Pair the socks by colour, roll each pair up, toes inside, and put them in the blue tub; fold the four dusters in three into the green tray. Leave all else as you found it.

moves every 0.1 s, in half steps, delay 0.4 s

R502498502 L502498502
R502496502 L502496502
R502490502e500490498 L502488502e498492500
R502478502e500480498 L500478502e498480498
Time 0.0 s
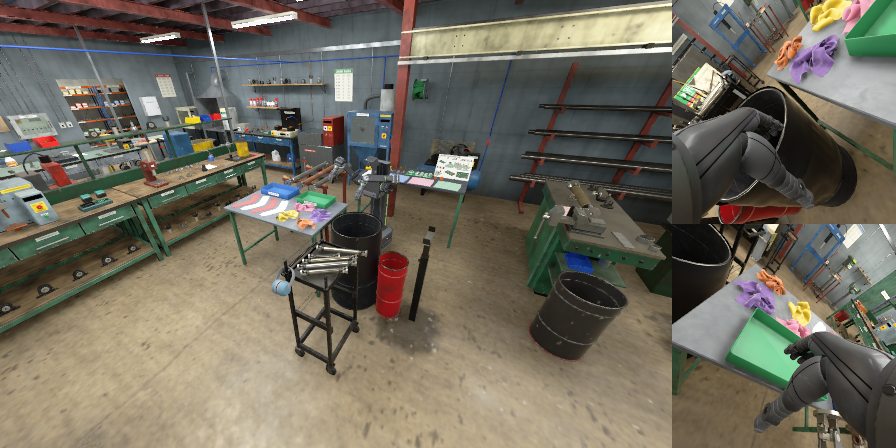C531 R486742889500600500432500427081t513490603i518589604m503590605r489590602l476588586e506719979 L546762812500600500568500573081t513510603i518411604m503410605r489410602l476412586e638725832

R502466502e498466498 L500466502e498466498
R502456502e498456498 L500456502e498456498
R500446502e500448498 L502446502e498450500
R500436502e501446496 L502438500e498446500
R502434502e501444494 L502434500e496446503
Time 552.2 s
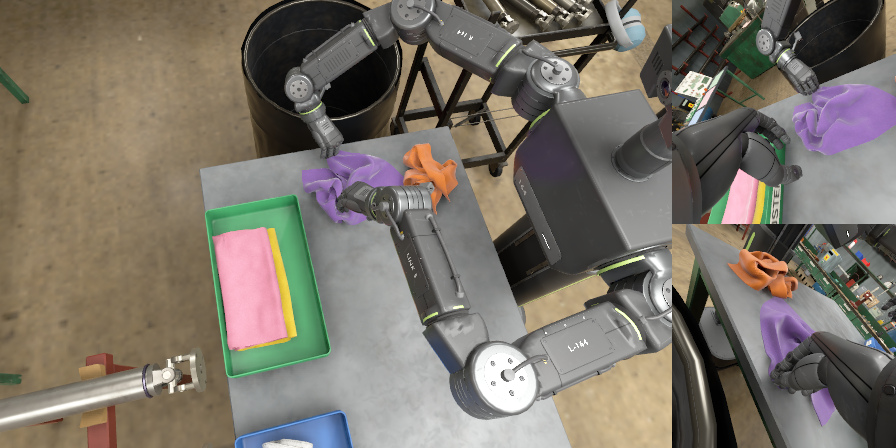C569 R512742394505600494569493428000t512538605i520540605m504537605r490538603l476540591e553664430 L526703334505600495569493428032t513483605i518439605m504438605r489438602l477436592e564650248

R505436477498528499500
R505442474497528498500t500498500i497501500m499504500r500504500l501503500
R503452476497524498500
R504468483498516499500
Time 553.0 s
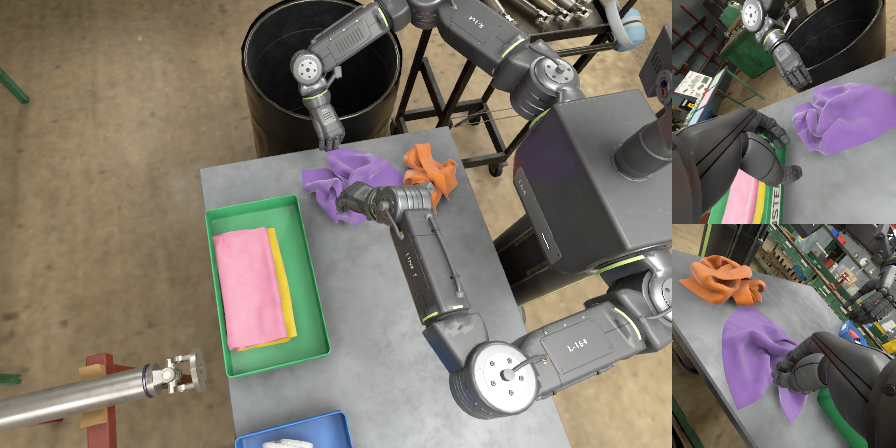C569 R512725389504600493551492414000t512537605i519543606m503539605r490541602l477542591e559658437 L526703335505600495569493428032t513483605i518439605m504438605r489438602l477436592e564650248

hold
hold
Rt500503499
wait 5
Rt500502499
hold
Rm501500500
Rt500503499
hold
Rt500503498
R504502500500502500500t500500499i500500499m499503501r499502500l499503501
R507510504502506501500t500491500i501509501m499507501r500506500l499508501
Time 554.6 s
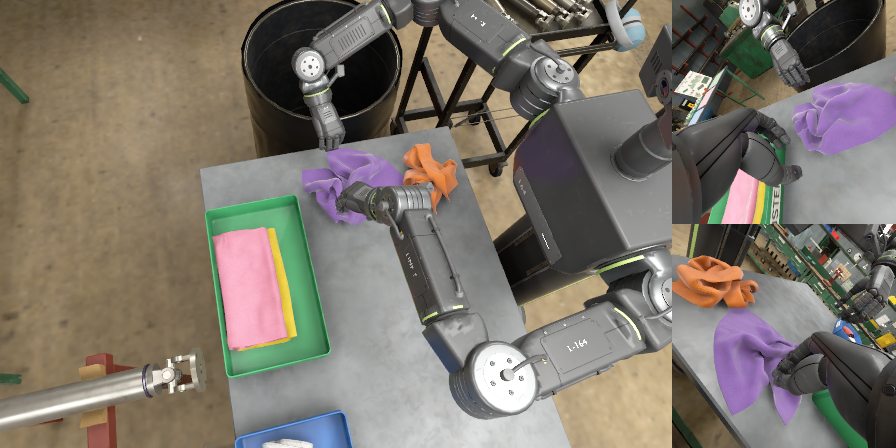C569 R512724388504600493548492413000t512537604i518543606m504541605r490542603l477543591e560658438 L526703335505600495569493428032t513483605i518439605m504438605r489438602l477436592e564650248

R511518509502508501500t499481501i502517501m499517501r500516500l499517501
R513524513503510502500t500481500i500516500m500518500r500519500l500516500e509502508
R511530512503510502500t500487500i499511499r500513500e507502507
R511532509503510502500l501505499e507506504
R508534505502510501500e503510502
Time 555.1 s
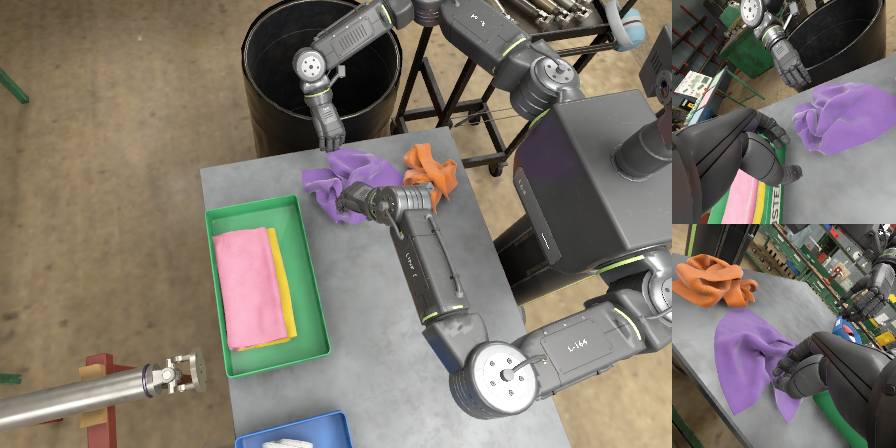C569 R512725388504600493546492412002t512532604i519548606m503545605r489546602l476549592e561658438 L526703334505600495569493428032t513483605i518439605m504438605r489438602l477436592e564650248

R508536503502508501500m500501500e498510499
R506536502t500501501i499499500l500501500
R506536502502504501500
R504532500
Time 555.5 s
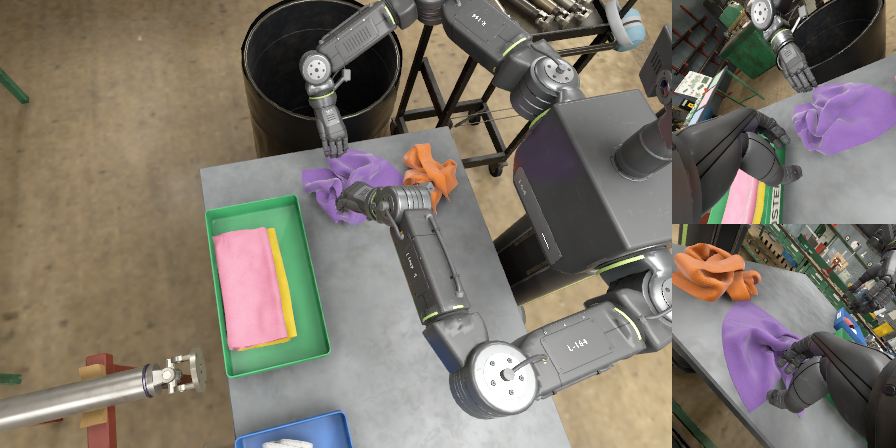C569 R514730390503600495541494409033t512516604i518562606m503561605r489562603l477563592e562659440 L526703335505600495569493428032t513483605i518439605m504438605r489438602l477436592e564650248

R504528500500504500500
R504520498
hold
hold
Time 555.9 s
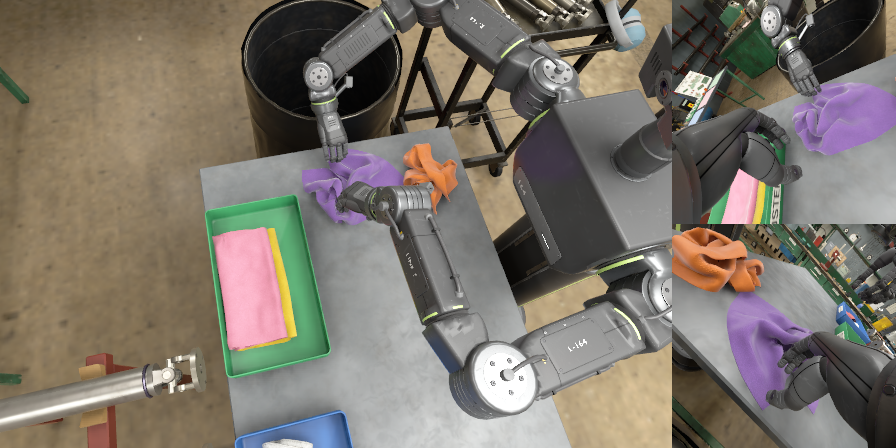C569 R515737391503600495538495408032t512517605i518562606m503562605r489562603l477564592e562660440 L526703335505600495569493428032t513483605i518439605m504438605r489438602l477436592e564650248

hold
hold
R503500499
hold
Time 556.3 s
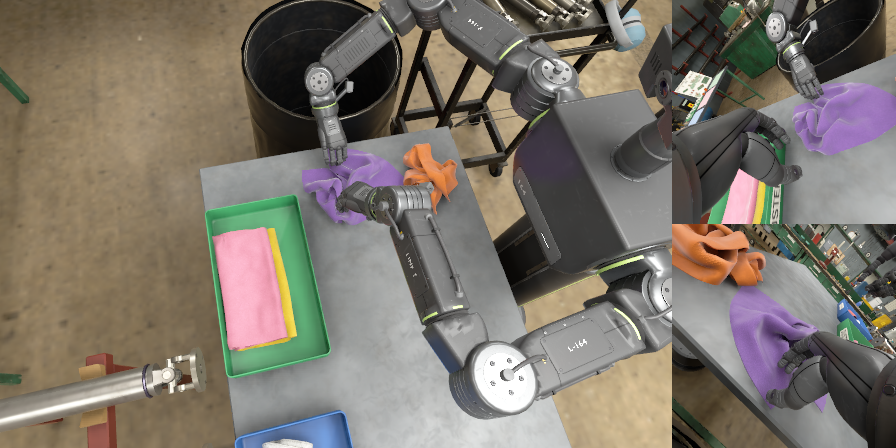C569 R515740391503600495537494407032t512517605i517561606m503562605r489562603l477564592e562662439 L526703335505600495569493428032t513483605i518439605m504438605r489438602l477436592e564650248

R501502498
R501502498
R501504498
hold
R503502499
Rt500500499
